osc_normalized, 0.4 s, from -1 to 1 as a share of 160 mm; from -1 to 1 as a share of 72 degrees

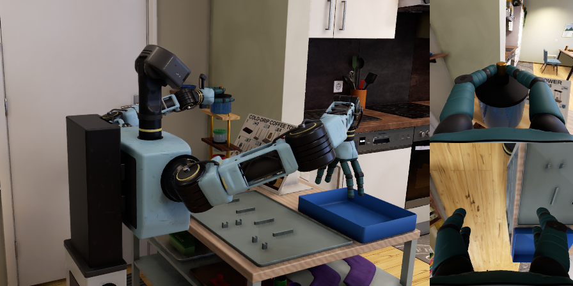R 524 -231 1071, 0 0 -100, 0 100 0, 112, tips 19 -66 131, 19 66 131, -19 66 131, -19 -66 131. L 623 604 1214, 94 35 1, 35 -94 -2, 10, tips 19 13 131, 19 -13 132, -19 -60 132, -19 61 132. Base. Camera -466 -1235 1509, 49 84 -23, 87 -50 3

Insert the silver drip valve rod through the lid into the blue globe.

[0.000, 0.000, 0.000, 0.000, 0.000, 0.000, -1.00, 0.000, 0.000, 0.000, 0.000, 0.000, 0.000, 0.000, 0.000, 0.000, 0.000, 0.000, 0.000, 0.000, 0.000, 0.000, 0.000, 0.000, 0.000, 0.68, 0.000, 0.099, 0.028, 0.000, -0.156, 0.054, 0.000, -0.016, -0.001, 0.000, 0.026, 0.000, 0.000, 0.000, 0.000]
